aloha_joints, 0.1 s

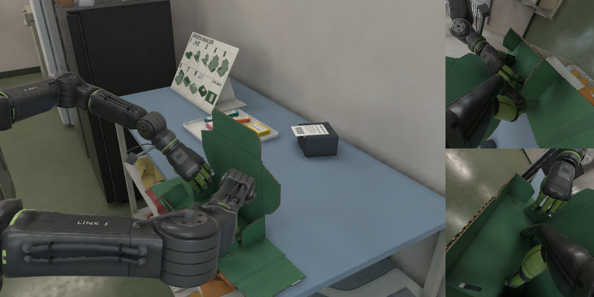R joints 81 27 -101 76 108 -38 -57, 555 -39 775, 24 1 -97, 1 100 1, 96, tips 16 -10 122, 21 104 124, 4 107 125, -13 107 122, -28 104 102. L joints 80 45 -98 98 79 -31 -40, 541 109 808, 48 3 -88, -7 100 -1, 0, tips 15 -37 124, 23 -48 125, 4 -50 125, -13 -51 121, -28 -49 110. Torso joints 344. Base. Camera 190 -745 1437, 39 78 -48, 88 -47 -3
[1.397, 0.786, -1.706, 1.713, 1.384, -0.534, -0.692, 0.00, 0.015, -0.037, 0.124, 0.023, -0.048, 0.125, 0.004, -0.050, 0.125, -0.013, -0.051, 0.121, -0.028, -0.049, 0.110, 1.410, 0.474, -1.759, 1.323, 1.886, -0.666, -0.997, 1.00, 0.016, -0.010, 0.122, 0.021, 0.104, 0.124, 0.004, 0.107, 0.125, -0.013, 0.107, 0.122, -0.028, 0.104, 0.102, 0.344, 0.000, 0.000, 0.000]

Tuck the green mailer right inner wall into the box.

[1.387, 0.775, -1.704, 1.674, 1.456, -0.537, -0.767, 0.00, 0.025, -0.069, 0.109, 0.021, -0.043, 0.123, 0.004, -0.041, 0.120, -0.012, -0.048, 0.119, -0.028, -0.049, 0.110, 1.422, 0.470, -1.789, 1.331, 1.849, -0.651, -0.940, 0.88, 0.019, -0.007, 0.123, 0.021, 0.091, 0.128, 0.004, 0.107, 0.125, -0.013, 0.107, 0.121, -0.028, 0.105, 0.102, 0.344, 0.000, 0.000, 0.000]
